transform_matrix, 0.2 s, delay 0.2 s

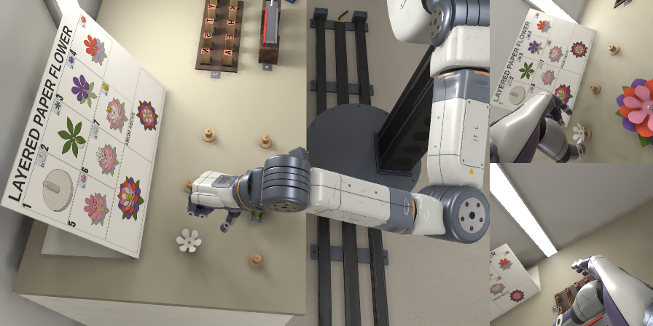R 458 0 260, 37 70 -61, 77 -60 -22, 96, tips 15 -12 123, 21 106 124, 4 106 125, -13 107 122, -28 104 102. L 503 547 93, 21 28 -94, -85 53 -3, 38, tips 15 -11 124, 15 -84 126, 6 -43 74, -10 -40 66, -21 -39 59. Camera 446 832 856, 0 -46 -89, -100 -7 4
right matrix: 0.518 0.773 0.366 0.458 0.392 -0.595 0.701 0.000 0.760 -0.220 -0.611 0.260; gripper: 0.096; thumb: 0.015 -0.012 0.123; index: 0.021 0.106 0.124; middle: 0.004 0.106 0.125; ring: -0.013 0.107 0.122; little: -0.028 0.104 0.102
left matrix: -0.484 -0.851 0.205 0.503 -0.804 0.525 0.280 0.547 -0.346 -0.029 -0.938 0.093; gripper: 0.038; thumb: 0.015 -0.011 0.124; index: 0.015 -0.084 0.126; middle: 0.006 -0.043 0.074; ring: -0.010 -0.040 0.066; little: -0.021 -0.039 0.059

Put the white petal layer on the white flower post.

right matrix: 0.518 0.773 0.366 0.457 0.392 -0.595 0.702 -0.001 0.760 -0.220 -0.611 0.260
left matrix: -0.482 -0.845 0.232 0.539 -0.790 0.533 0.301 0.578 -0.378 -0.038 -0.925 0.081; middle: 0.006 -0.044 0.074
